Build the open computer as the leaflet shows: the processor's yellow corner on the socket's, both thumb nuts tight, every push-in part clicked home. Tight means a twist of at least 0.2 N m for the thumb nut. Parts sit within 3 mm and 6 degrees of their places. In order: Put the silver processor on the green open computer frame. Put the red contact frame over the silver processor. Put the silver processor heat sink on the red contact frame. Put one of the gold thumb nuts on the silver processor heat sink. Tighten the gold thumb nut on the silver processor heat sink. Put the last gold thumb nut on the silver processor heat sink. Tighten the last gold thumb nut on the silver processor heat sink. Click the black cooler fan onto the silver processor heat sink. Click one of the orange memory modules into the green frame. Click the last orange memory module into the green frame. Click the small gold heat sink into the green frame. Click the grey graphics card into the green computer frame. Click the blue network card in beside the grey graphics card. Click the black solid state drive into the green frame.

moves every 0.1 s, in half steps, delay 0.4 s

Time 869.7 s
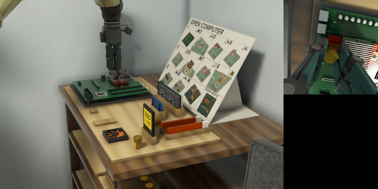C520 R469611643500600500505500400022e435497543

R501500499500538497500
hold
hold
R500500500500500500500
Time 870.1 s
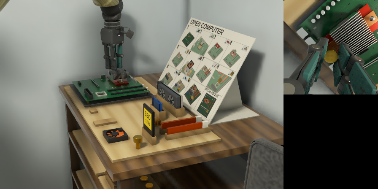C520 R469611643500600499434500425022e424496547

hold
hold
hold
R500500500500500500500
hold
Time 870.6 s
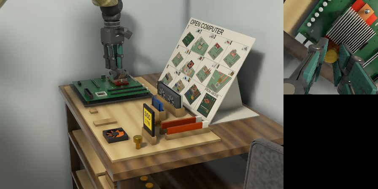C520 R469611643500600499430500428022e423496548

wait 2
R500500500500492500510
R501500499500480500500e528500488
R501500499500450500500e550500479
R501500499500418500500
R500500500499400501500
R499500501499392501500e557512477
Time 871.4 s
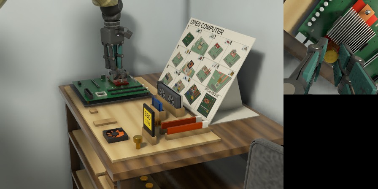C520 R469611643501600499435500424032e426496547

R499500501500398500500
R501500499500408500500
R500500500500410500500
R499500501499402501500
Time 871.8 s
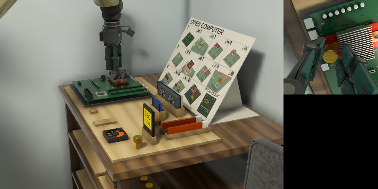C520 R469611643500600499501499400032e437498542

R500500500499392501500
R500500500499388501500
R499500499500388500500
R497500500500388500500
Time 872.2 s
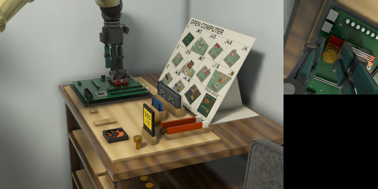C520 R469610643501600499559499419032e444499539

R500500500500388500500e543526483
R500500500499388501500
R500502500499388501500
R500500500500388500500e538532486
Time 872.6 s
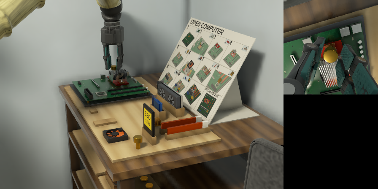C520 R469611643501600499600499501032e455505534

R497500500500390500500
R500500500499392501500
R499500501499392501500e529532489
R500500500500392500500
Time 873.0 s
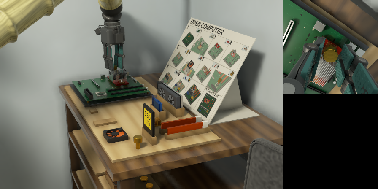C520 R469610643501600499573500569032e462509532

R499500499500394500500
R499500499500394500500e524530492
R499500501499394501500
R500502500499394501500
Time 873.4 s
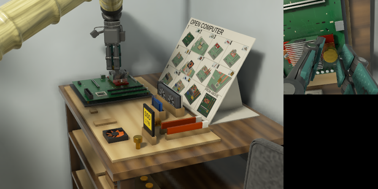C520 R469610643501600499499501600032e469516529

R500500500500394500500e534552488
R499500499500424500500e536562488
R501502499500468500500
hold
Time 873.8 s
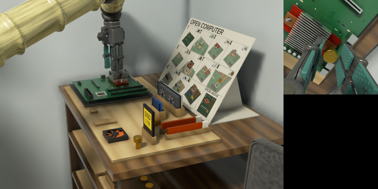C520 R469610643500600499421501561032e474523527

hold
hold
R501500501500502500468
hold
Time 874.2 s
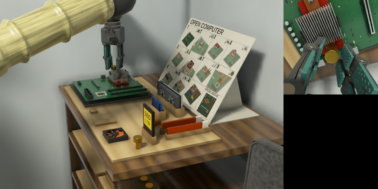C520 R469610643501600499405501530032e479531525

hold
hold
hold
hold
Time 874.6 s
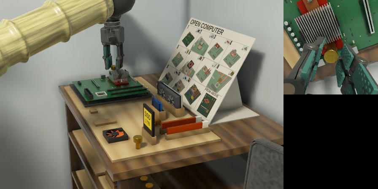C520 R469610643501600499405501531032e479531526

hold
hold
hold
R499500499500530500500
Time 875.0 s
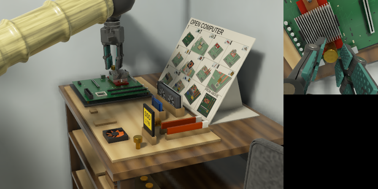C520 R469610643501600499405501531022e479531526

R499500499500572500500
R500500500500596500500
R500500500500604500500
R500500500500604500500
R500500500501606499500e483472506
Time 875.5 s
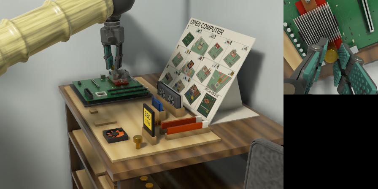C520 R469610643501600499408501539022e479530526

R500500500501608499500
R500500500500608500500e480474506
R500500500500606500500
R500500500499608499500e475472509
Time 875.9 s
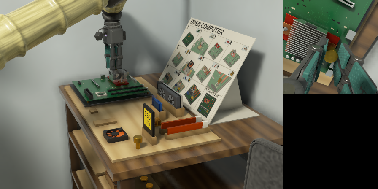C520 R469610643500600499460501592022e475524527

R500500500499608499500
R500500500499608499500e473474511
R500500500500608497500
R500500500501610499500
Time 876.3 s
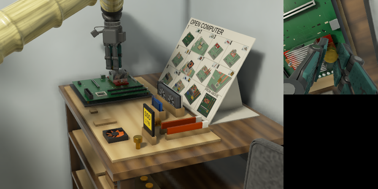C520 R469610643500600500539500592022e471518528

R500500500501612499500e465470514
R500500500500614500500
R500500500499614499500
R500500500500612497500e458474518
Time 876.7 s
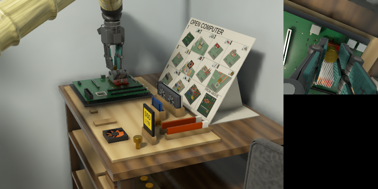C520 R469611643500600499597500525022e463510531

R500500500500612497500
R500500500500614497500
R500500500500614497500
R500500500500612497500e450480521
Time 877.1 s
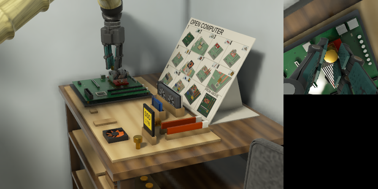C520 R469611643500600499588500452022e456505534

R500500500501612499500
R501500499501614499500
R501500499500608497500
R500500500499570499500
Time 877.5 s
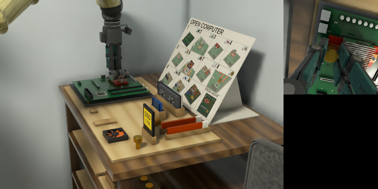C520 R469611643500600499510499401021e444499539

R500500500499526499500
hold
hold
R501500499500494500510
